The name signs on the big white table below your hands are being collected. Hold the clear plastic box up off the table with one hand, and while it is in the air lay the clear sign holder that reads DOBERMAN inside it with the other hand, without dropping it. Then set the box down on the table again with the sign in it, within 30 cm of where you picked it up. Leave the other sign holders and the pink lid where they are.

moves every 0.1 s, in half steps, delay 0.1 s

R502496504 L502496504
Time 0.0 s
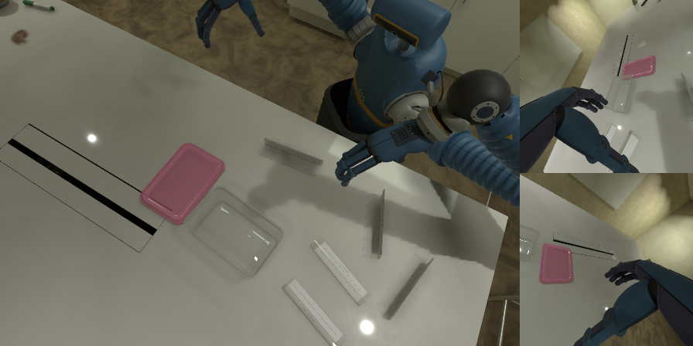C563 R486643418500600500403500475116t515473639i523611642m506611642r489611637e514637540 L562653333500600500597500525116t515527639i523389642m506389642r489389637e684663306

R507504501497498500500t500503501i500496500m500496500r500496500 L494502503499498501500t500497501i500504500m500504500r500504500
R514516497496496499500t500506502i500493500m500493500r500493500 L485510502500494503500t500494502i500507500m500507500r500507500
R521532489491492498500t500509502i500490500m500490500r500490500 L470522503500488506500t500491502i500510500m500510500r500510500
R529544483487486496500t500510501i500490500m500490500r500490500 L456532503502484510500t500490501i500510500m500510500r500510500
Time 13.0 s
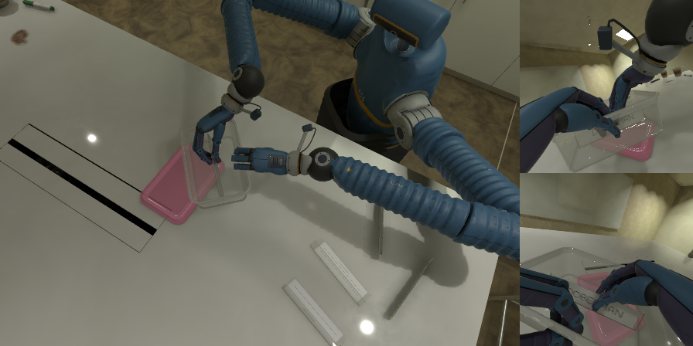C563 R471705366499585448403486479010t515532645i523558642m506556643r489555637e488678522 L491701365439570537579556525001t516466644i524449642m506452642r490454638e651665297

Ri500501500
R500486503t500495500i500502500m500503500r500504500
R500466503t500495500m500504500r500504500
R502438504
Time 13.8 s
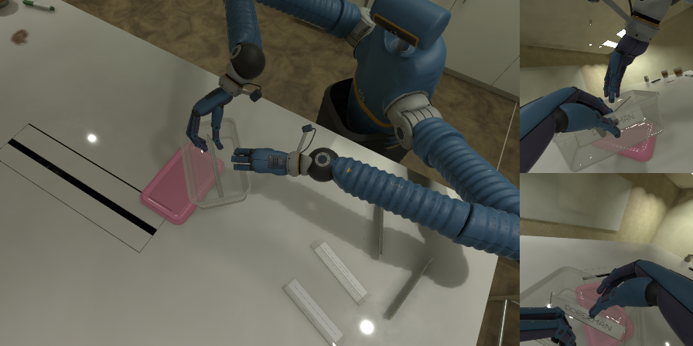C563 R471685367499585448403486479025t515521645i523562643m506562643r489562638e492671522 L490701364438570537579556526001t516466644i524449642m506452642r490454638e651666297

R485430567 L496494445499488501500
R480454587 L495494428500482500500
R477472599 L493494410500474500500e517518494
R479486594e498512577 L494494400499470501500
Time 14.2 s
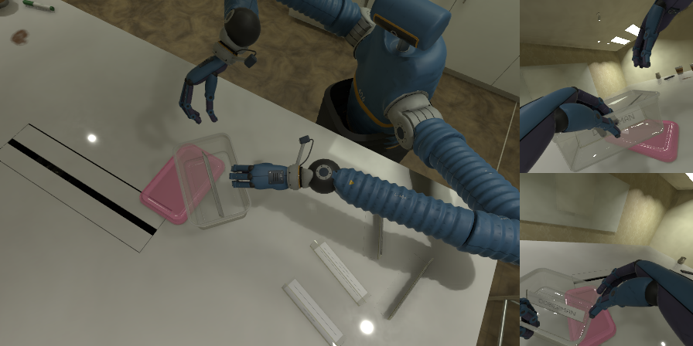C563 R467673382499585448403486479025t515521645i523562643m506562643r489562638e493667532 L489700349435570530576556534001t516466644i524449642m506452642r490454638e654669296

R481492580e500510562 L494496397499466501500
R487494561 L496496404499462501500
R491498546 L496498418497460503500
R494498530 L497498435497460503500
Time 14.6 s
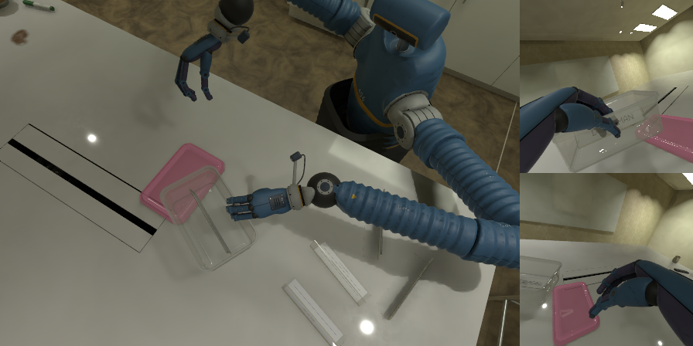C563 R463672397499585448403486479025t515521645i523562643m506562643r489562638e493669548 L487701327429569513564556552001t516466644i524449642m506452642r490454638e657673294

L497502453499460501500
R502496507 L499504472497460500500e460458515
L498508485497460500500
L498524493499466501500
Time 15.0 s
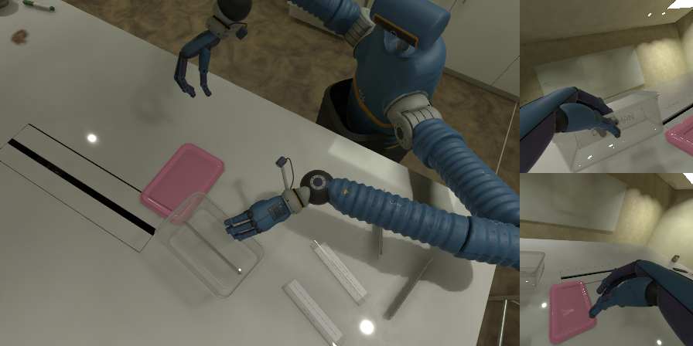C563 R463672400499585448403486479025t515521645i523562643m506562643r489562638e493669551 L486702317428569495549556566001t516466644i524449642m506452642r490454638e652670295

L500548497499478501500
L501562499497490500500
L503558500
L503546503
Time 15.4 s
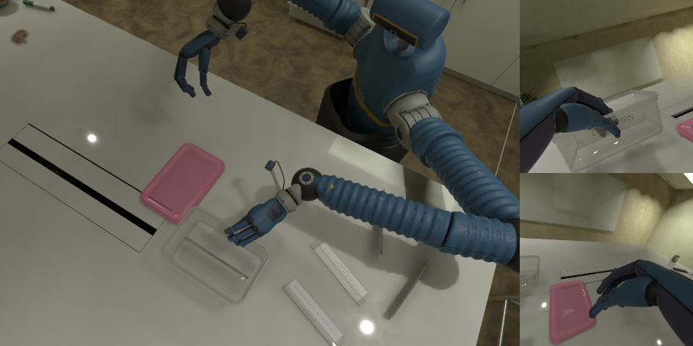C563 R462672400499585448403487479025t515521645i523562643m506562643r489562638e493669551 L486712315430569482537557573001t516466644i524449642m506452642r490454638e645668295

L503534503e483510495
L502518504
hold
L502496504
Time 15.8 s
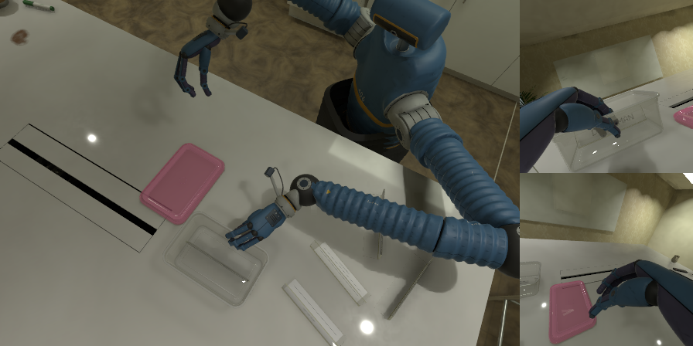C563 R463672400499585448403486479025t515521645i523562643m506562643r489562638e493669551 L486721314430569482537557573001t516466644i524449642m506452642r490454638e643670294

hold
hold
L503496503t500491500i499506498m500501500r500502499
Lt500501500i500501500m500501500r500501500
Li500499500m500499500r500499500
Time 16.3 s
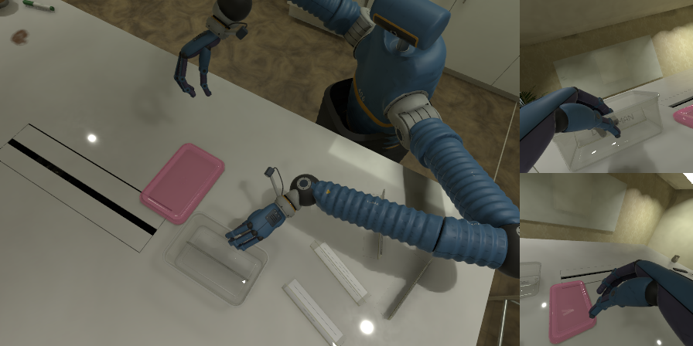C563 R463672400499585448403486479025t515521645i523562643m506562643r489562638e493669551 L486721315430569482537557573002t516467644i524449643m506451643r490454638e643670294

hold
Lt500501500i500499500m500498500r500498500
Li500499500m500498500r500498500
Lt500505500i500495499m500495499r500495500
Lt499509501i499491499m500491500r500490499
Lt499512501i499490500m500489500r500486500
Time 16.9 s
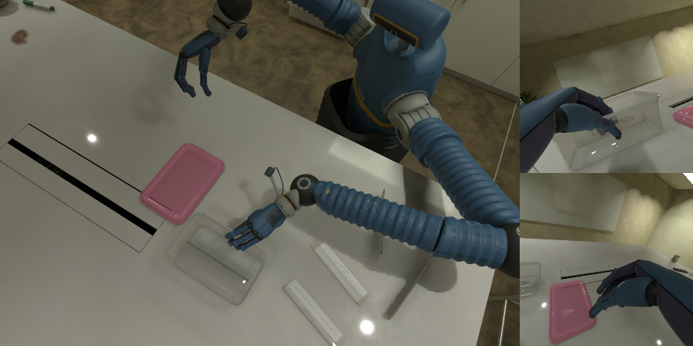C563 R463672400499585448403486479025t515521645i523562643m506562643r489562638e493669551 L486721315430569482537557573010t516470644i524444642m506447642r490449638e643670294

Lt499508500i499494500r500489500
Li500498500
hold
L501486501t500503500i500497500m500496500r500497500
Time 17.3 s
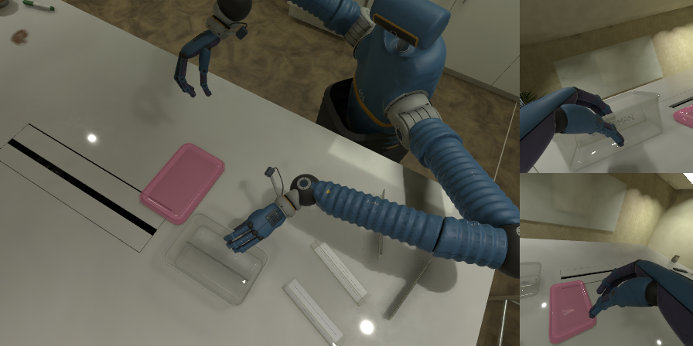C563 R463672400499585448403486479025t515521645i523562643m506562643r489562638e493669551 L486721315430569482537558573028t515480644i523437642m506437642r490436638e643670294

L503468503t500506500i500494500m500494500r500494500
L507446507i500495500
L513426512
L525416517e526472516
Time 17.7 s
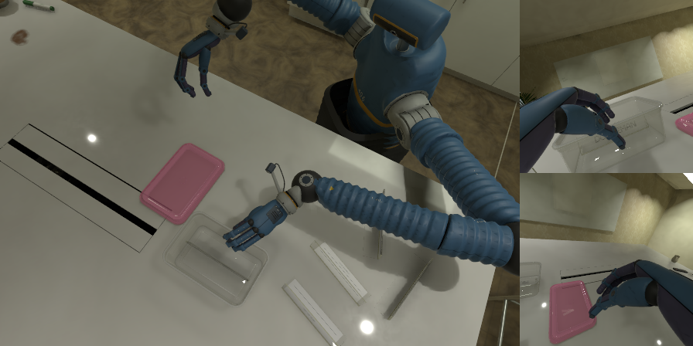C563 R463672400499585448403487479025t515521645i523562643m506562643r489562638e493669551 L486715315430569482537557573038t515485644i523432642m506432642r490431638e644669295

L538418524
L550430532
L558444537
L558458537
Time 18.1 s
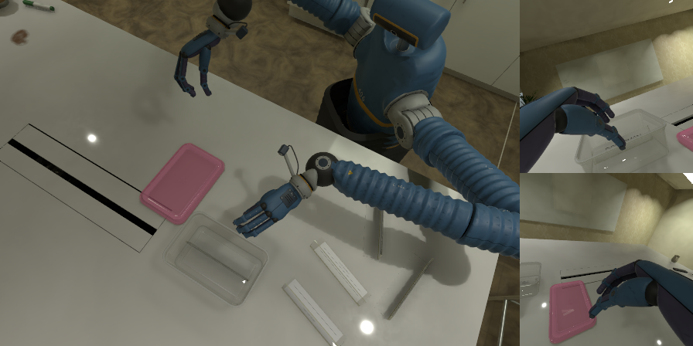C563 R463672400499585448403486479025t515521645i523562643m506562643r489562638e493669551 L493699319430569482537558573040t515486644i523431642m506431642r490430638e653665297

L548470530
L531482523
L513490512
hold
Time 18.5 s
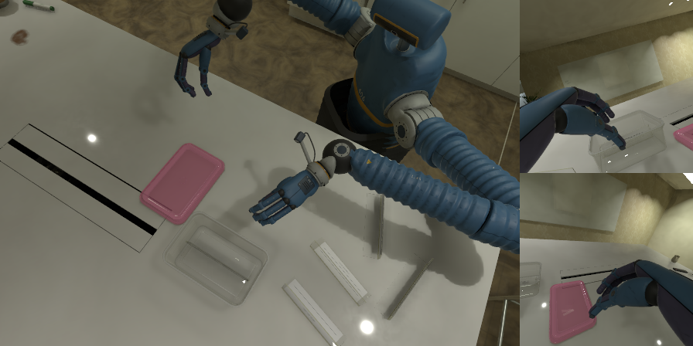C563 R463672400499585448403486479025t515521645i523562643m506562643r489562638e493669551 L503693325429568482537558573040t515486644i523431642m506431642r490430638e660667297

hold
hold
hold
L503496503
hold
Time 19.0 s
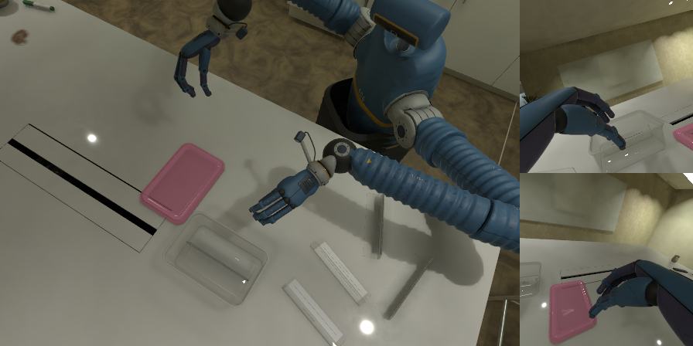C563 R463672400499585448403486479025t515521645i523562643m506562643r489562638e493669551 L503693325430569482537558573040t515486644i523431642m506431642r490430638e660667297

hold
hold
hold
hold
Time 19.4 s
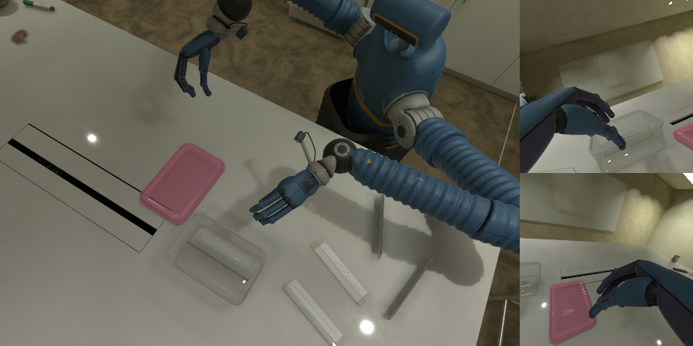C563 R463672400499585448403486479025t515521645i523562643m506562643r489562638e493669551 L503693325430569482537558573040t515486644i523431642m506431642r490430638e660667297

hold
hold
hold
hold
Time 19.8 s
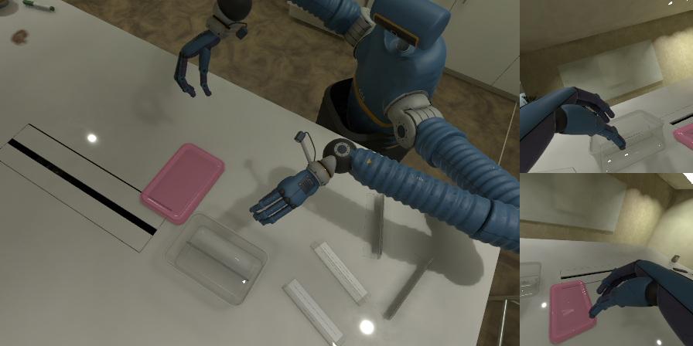C563 R463672400499585448403486479025t515521645i523562643m506562643r489562638e493669551 L503693325430569482537558573040t515486644i523431642m506431642r490430638e660667297

done
